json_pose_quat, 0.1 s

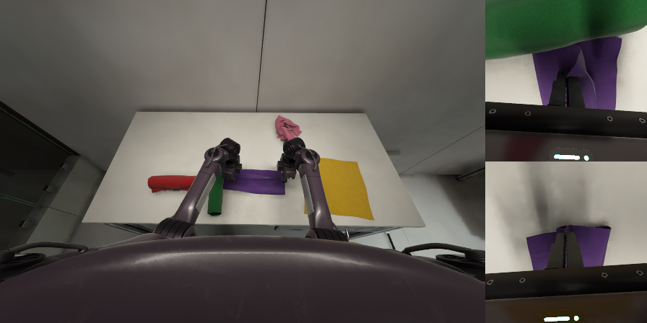R 480 -199 914, -15 0 -99, -99 1 15, 2. L 478 48 911, -15 -1 -99, 95 -28 -14, 2. Base. Head 0 58. Camera 126 -1 1641, 53 0 -85, 0 -100 0
{"right": {"position": [0.480, -0.199, 0.914], "rotation": [0.053, 0.700, -0.710, -0.053], "gripper": 0.002}, "left": {"position": [0.478, 0.048, 0.911], "rotation": [0.043, -0.798, -0.598, 0.062], "gripper": 0.002}, "base": [0.000, 0.000, 0.000], "head": [0.000, 1.013]}

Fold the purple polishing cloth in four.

{"right": {"position": [0.465, -0.194, 0.927], "rotation": [0.047, 0.699, -0.712, -0.044], "gripper": 0.003}, "left": {"position": [0.465, 0.053, 0.923], "rotation": [0.041, -0.801, -0.595, 0.050], "gripper": 0.000}, "head": [0.000, 1.012]}
